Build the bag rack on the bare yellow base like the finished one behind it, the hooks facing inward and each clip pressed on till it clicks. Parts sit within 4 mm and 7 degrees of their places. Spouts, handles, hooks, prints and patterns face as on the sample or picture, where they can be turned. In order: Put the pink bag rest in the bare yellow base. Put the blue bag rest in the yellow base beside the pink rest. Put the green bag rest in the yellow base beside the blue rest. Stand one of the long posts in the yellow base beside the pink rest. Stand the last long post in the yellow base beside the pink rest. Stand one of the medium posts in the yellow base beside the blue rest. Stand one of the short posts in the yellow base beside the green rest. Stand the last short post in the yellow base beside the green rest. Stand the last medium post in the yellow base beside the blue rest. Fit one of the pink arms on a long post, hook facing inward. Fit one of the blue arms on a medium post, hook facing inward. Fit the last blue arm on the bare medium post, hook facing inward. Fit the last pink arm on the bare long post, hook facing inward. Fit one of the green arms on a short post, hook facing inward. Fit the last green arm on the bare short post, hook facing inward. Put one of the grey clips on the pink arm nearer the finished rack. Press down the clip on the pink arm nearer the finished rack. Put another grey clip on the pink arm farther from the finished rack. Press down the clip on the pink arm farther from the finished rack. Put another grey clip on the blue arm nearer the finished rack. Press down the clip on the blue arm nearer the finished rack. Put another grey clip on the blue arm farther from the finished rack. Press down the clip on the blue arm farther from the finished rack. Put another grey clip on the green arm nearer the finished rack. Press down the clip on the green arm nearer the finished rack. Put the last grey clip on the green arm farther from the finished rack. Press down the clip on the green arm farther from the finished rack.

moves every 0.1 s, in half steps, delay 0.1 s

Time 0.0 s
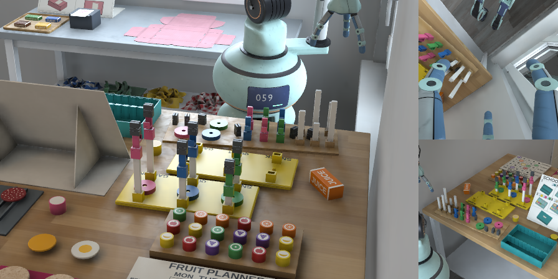C528 R596653701500600500599500515142t500418647i571541647m429541647e550554765

hold
B502498495
B507492482
B513484465
B518476450
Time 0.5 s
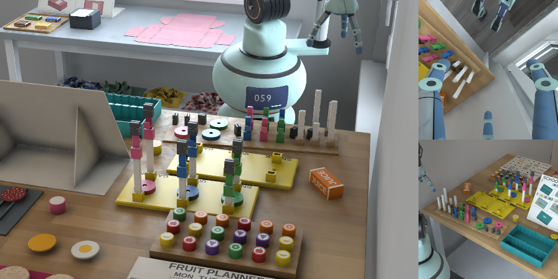C528 R589653695499600500600501509142t500418647i571541647m429541647e547554762

B521471440
B523468434
B523470436
B522472440
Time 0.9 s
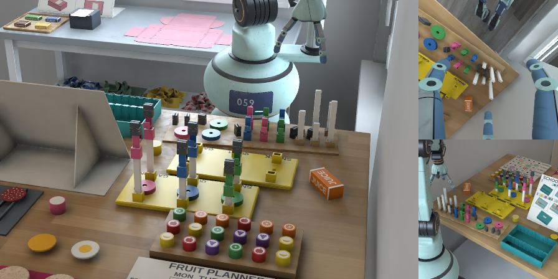C528 R565653679500600500600500492142t500418647i571541647m429541647e537554754

B518477451
B513483464
B506492482
hold
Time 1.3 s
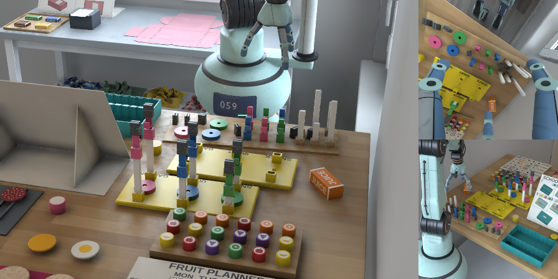C528 R543653669500600500598500479142t500418647i571541647m429541647e525554746

hold
hold
hold
hold
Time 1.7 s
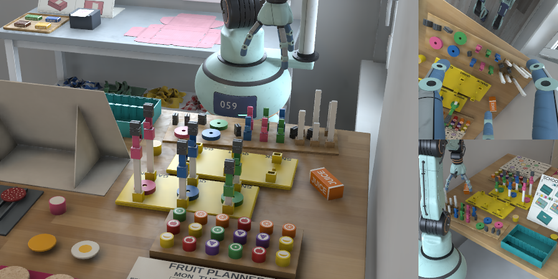C528 R544653670500600500598500479142t500418647i571541647m429541647e524554746

hold
hold
R485500488t500507500i494497500m506497500
R468502475500506500500t500509501i494497502m506497502
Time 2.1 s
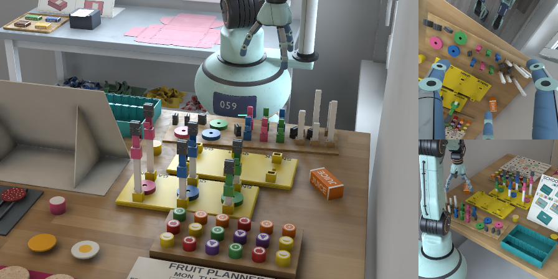C528 R544653670500600500598500479142t500418647i571541647m429541647e524554746

R451504462500532500500t500520505i473485506m527485506
R440504453500560500500t500502499i497498499m503498499
R448504459500568500500t500499499i501501498m499501498
R464502470498562501500t500494497i508504496m492505496
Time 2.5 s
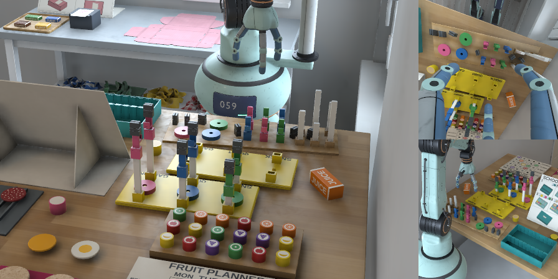C528 R533654661500600501587500451115t500431649i555532650m445532650e525555741

R483502487498538501500t500500499i503502498m497502498
Rt500515502i480488502m520488502
Rt500501499i500500499m500499499
hold
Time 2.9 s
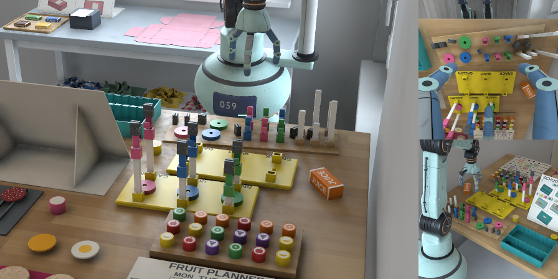C528 R529654658500600500573500432110t500435648i554531649m446531649e524556738

R498502501t500500499i503501498m497501498
R488510502501498502500t500509500i493496499m507496499
R476522504501494502500t500511500
R458540508500490500500t500510500i490495500m510495500
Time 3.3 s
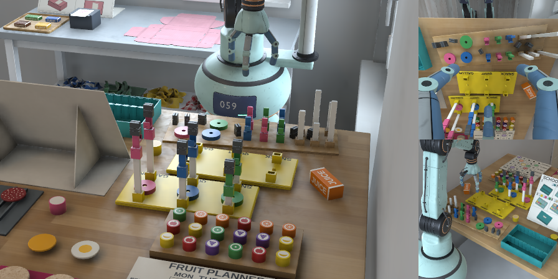C528 R528656659500600500574500433108t500437647i553531647m447530647e524556737

R443554511500486500500t500507500i490494500m510495500
R434562512500484500500t500505500i490494500m510494500
R431566513500482500500t500505500i490494500m510494500
R429568514498482501500t500506500i496498500m504497500
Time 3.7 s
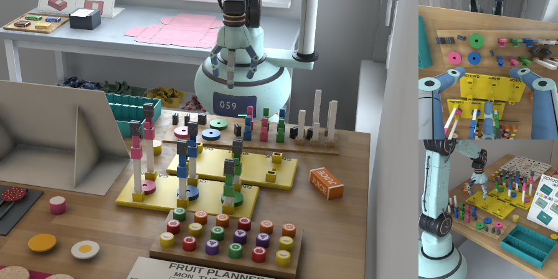C528 R515668661500600500581500442085t500446647i542524647m458524647e522557734

R429568514499482503500t500508500i496497500m504498500
R429568514501482502500t500510500i496498500m504498500
R429570514501482502500t500504499i492495498m509495498
R431568513499484503500t500518496i473485491m527484491
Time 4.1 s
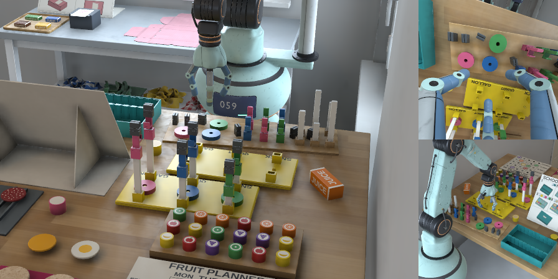C528 R499683664501600500589500453071t500455647i537521647m463521647e518560725

R432570513499486503500t500507499i493496499m507496499
R441570512500488500500t500501501i506503502m494504502
R455566509500492500500
R470552506t500495501m490506502
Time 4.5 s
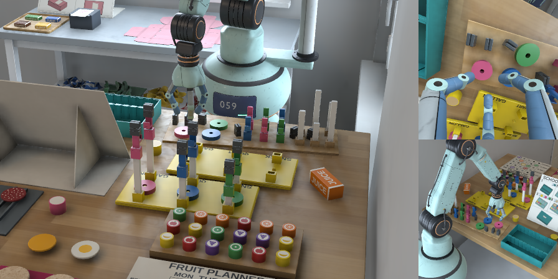C528 R485699667501600500593499463054t500462646i529517646m471517646e509566715

R486536503
R496518499499500503500
hold
hold
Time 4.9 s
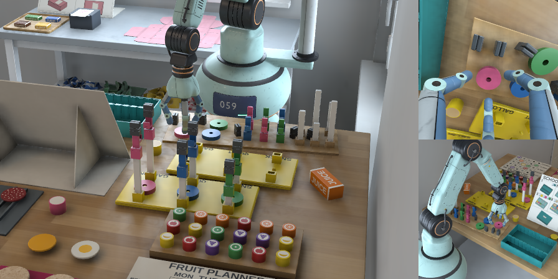C528 R482705667500600500593500464066t500459647i535520647m465521647e505570710

R501500502
R501502502
R500512500
R503522501
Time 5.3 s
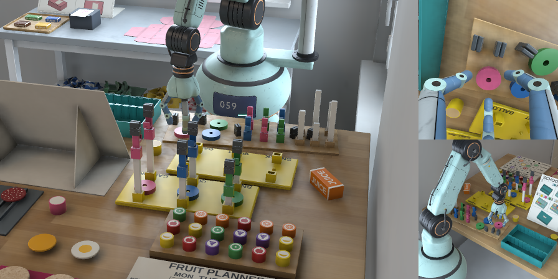C528 R482706667500600500593500463066t500459647i536520647m465521647e505570709

R503526501
R500522500
R500514500
hold
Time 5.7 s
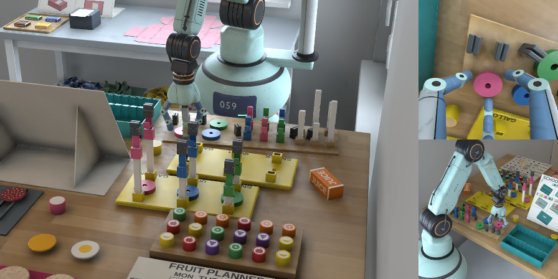C528 R483711668500600500593500463066t500459647i536520647m465521647e504572707

R500500500
hold
Rt500506500i495498500m505497500
Rt500511500m509495500
Rt500505500m504497500
Rt500505500i495497500m505497500
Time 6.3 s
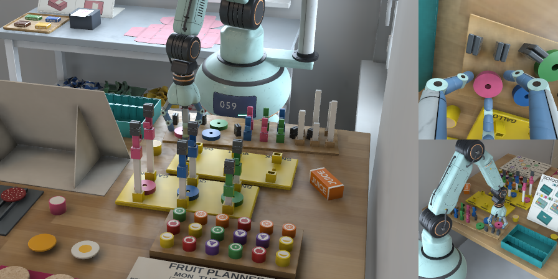C528 R483711668500600500593500463055t500466647i533519647m470518647e503573706

Rt500501500i495497500m501499500
Rt500501500i495497500
Rt500504499i495497498m506497498
Rt500509497i490494496m511494496
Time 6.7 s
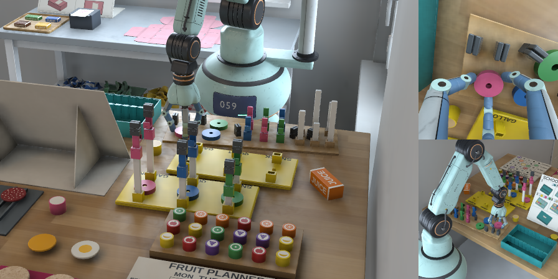C528 R483711668500600500593500463051t500467647i530517647m471517647e503573706

Rt500513496i486492494m515491494
hold
Rm514492495
Rt500510497i487493496
hold
R500498500
R501484497
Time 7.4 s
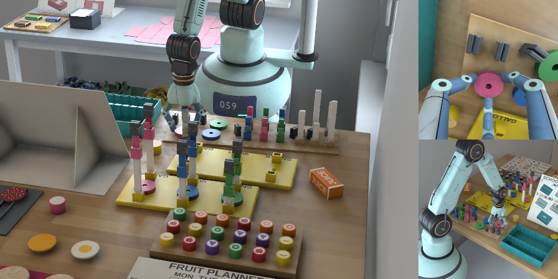C528 R483711668500600500593500463047t500469646i528516646m473516646e503573706

R502470489500498500500
R507462464500494500500
R512460437500492500500
R516464416501492502500
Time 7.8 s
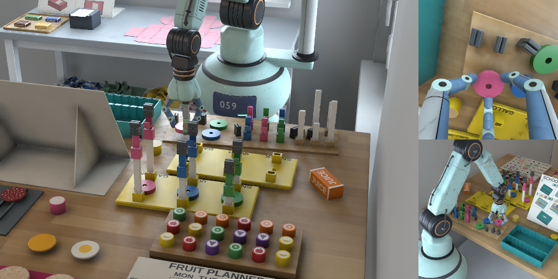C528 R483705664500600500594500465047t500469646i528516646m473516646e505571708

R518472405501490502500
R518482403500490500500
R518486403500490500500
R518496409500492500500
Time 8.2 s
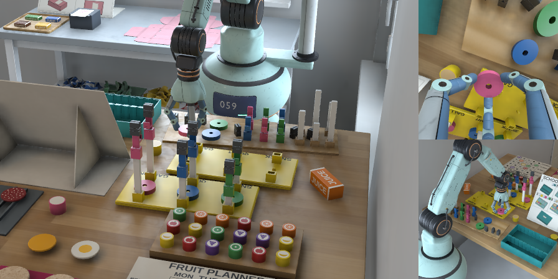C528 R487699644499600500596501472047t500469646i528516646m473516646e508574702

R516506418498492501500
R511516446
R505522473
R501516491
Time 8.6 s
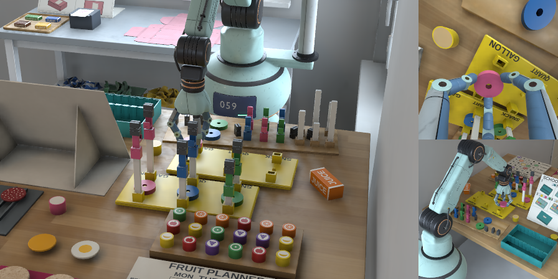C528 R490700628498600501597502477047t500469646i528516646m473516646e509582693

hold
hold
R500512500
R499524498
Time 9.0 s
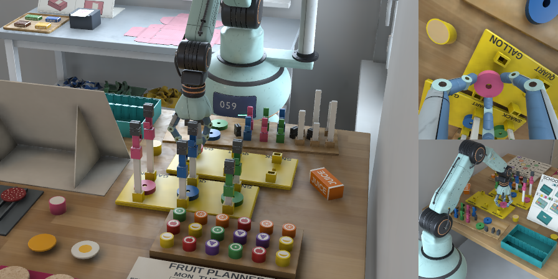C528 R491702626498600500597502477047t500469646i528516646m473516646e509584692

R499524498
R500518500
R501514502
R500512500
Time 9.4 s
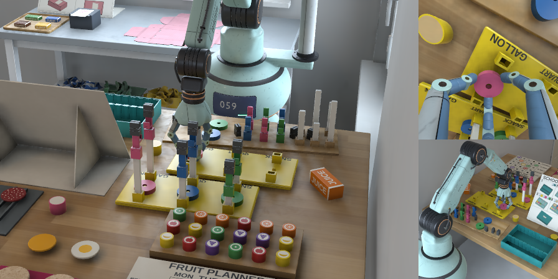C528 R491707626498600500597502477047t500469646i528516646m473516646e508587689

R500512500
R500514500
R500510500
hold
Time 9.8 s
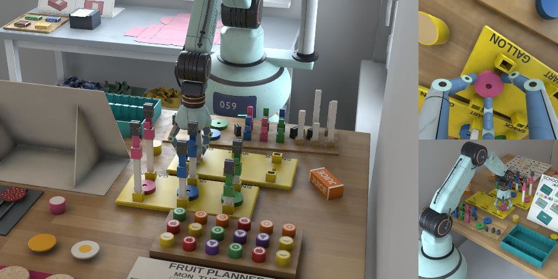C528 R491710626498600500597502477047t500469646i528516646m473516646e508588688

hold
Rt500505498i493497498m507496498
Rt500499500i500500501m501500500
R498500501t500498500i502501500m498501500
Rt500496500i504502500m497502500
R500502500t500494500i506503500m495503500
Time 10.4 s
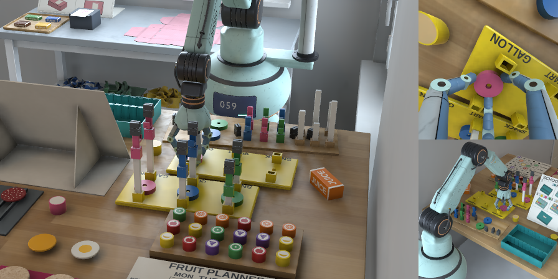C528 R490710626498600500597501477052t500467646i530517646m471517646e508588688

Rt500494500i506504500m495503500
Ri506504500
Ri505503500
Ri504503501
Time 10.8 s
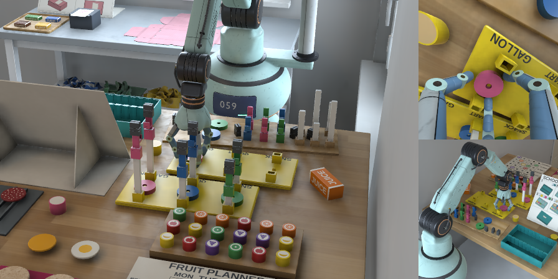C528 R490710626498600500597502477062t500461646i534520646m466519646e508588688

Ri503502501
hold
Ri502501501
hold
R500492500t500498500i503502501m499501500
R500478500
R505464513500504500500i499500500
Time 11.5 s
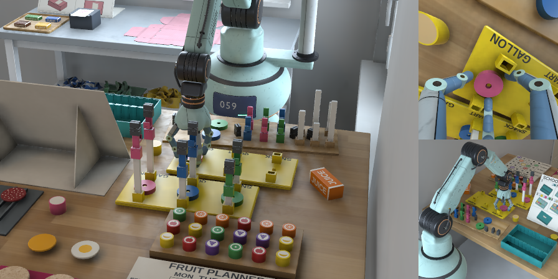C528 R490709626498600500597501477065t500461646i537522647m466520646e508588688

R512454536500508500500i498498499
R519460561500514500500
R527474584499522498500
R531490595501524497500i499500500
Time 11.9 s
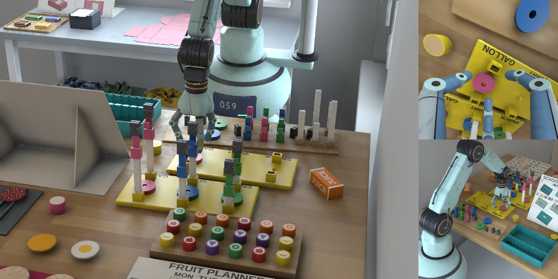C528 R493701634498600500596501471066t500459646i537521646m465520646e510579696

R531498597501524497500
R531508595502524499500
R528518588502522499500
R523524566502514499500
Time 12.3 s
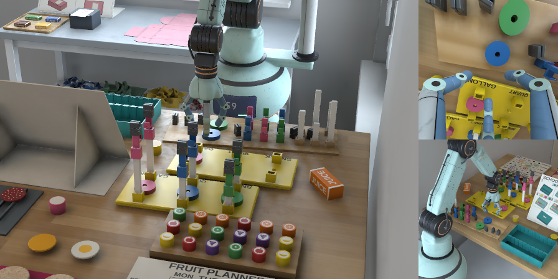C528 R500700657499600500588501452066t500459646i536521646m465520646e514568709

R513526538502506499500
R506522517
hold
R500504500
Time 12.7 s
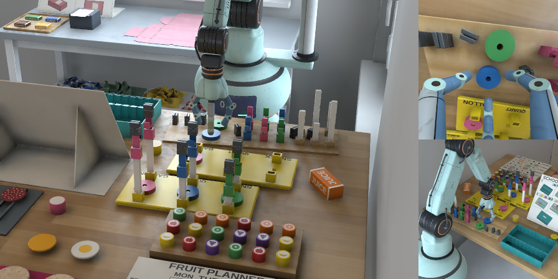C528 R503705665499600500585500448066t500459646i536521646m465520646e514568709

hold
hold
R500510500
R500522500
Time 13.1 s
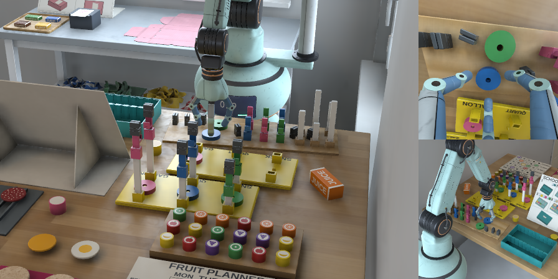C528 R503705665500600500586501448066t500459646i536521646m465520646e514569709

R500526500
R500522500
R500514500
R500504500
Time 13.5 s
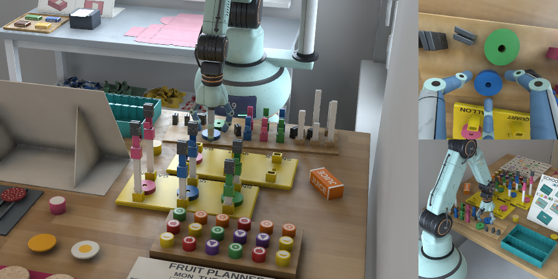C528 R503711665500600501586501448066t500459646i536521646m465520646e513572705

hold
hold
Rt500505500i495497500m505497500
Rt500501500i499499500m501499500
Rt500505499i494496499m506496499
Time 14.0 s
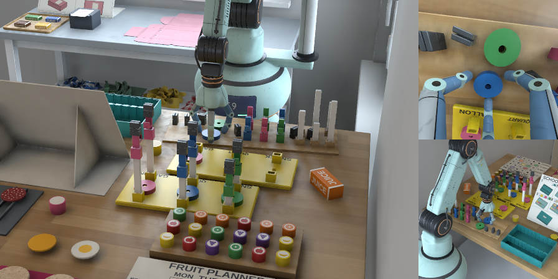C528 R503711665500600500586501448062t500461646i534520646m467519646e513572705

Rt500505500i496498500m504498500
Rt500504500
Rt500503501i497498501m503498501
Rt500504500i497498500m503498500
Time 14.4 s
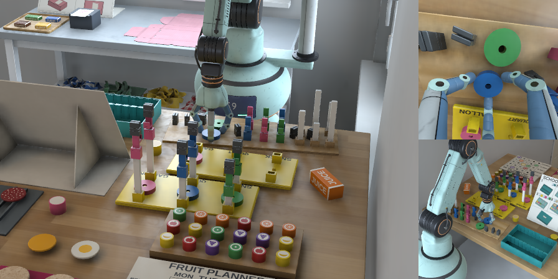C528 R503711665500600500586501448052t500466646i530517646m471517646e513571705

Rt500502499
Rt500506498i492495497m508496497
Rt500509497i487492495m513493495
Rt500510497i487492495m513493495
Ri487493496
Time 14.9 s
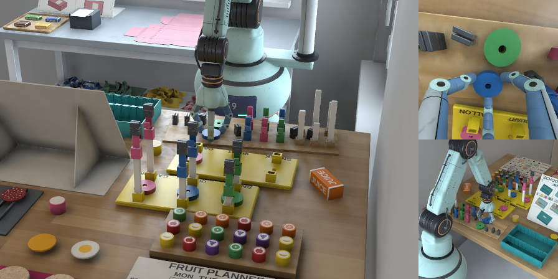C528 R503711665500600500586501448048t500468646i528516646m473516646e513571705

Ri487494496
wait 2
R501484496
R504466486500498500500
R514458459500490500500
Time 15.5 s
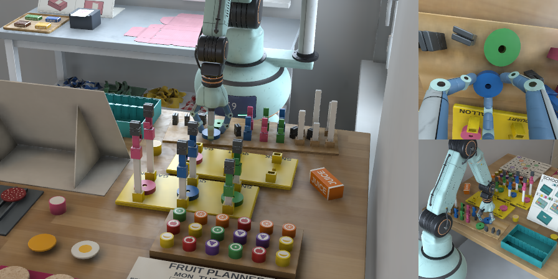C528 R503710664500600500586501448047t500468646i528516646m473516646e513571705

R525460430500482500500
R530466409500480500500
R532476402500478500500
R533482398502478499500
